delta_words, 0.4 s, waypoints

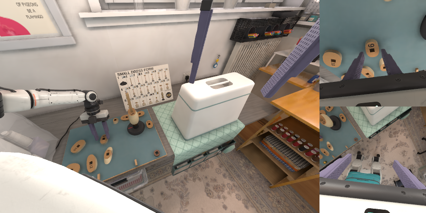R 138 116 187, 0 100 0, 94 0 -35, 128. L -346 584 328, 7 93 -36, 98 0 18, 53. Base. Camera 632, 0 70 71, 100 0 0

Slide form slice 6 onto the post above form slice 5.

R away 1 L down 19 tipaway 0 close 5 B500500500
